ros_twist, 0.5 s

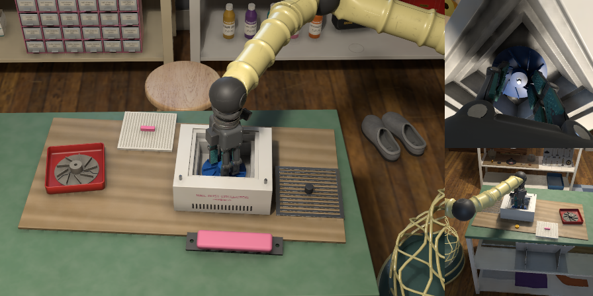R 792 98 66, 2 -1 -100, -57 82 -2, 48. Base. Camera 698 1315 1332, 6 -71 -70, -99 -10 2

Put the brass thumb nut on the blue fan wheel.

twist: {linear: {x: 0.000, y: -0.008, z: 0.084}, angular: {x: 0.00, y: 0.00, z: -0.04}}
gripper: {position: 0.048}
cmd_vel: {linear: {x: 0.000, y: 0.000}, angular: {z: 0.000}}
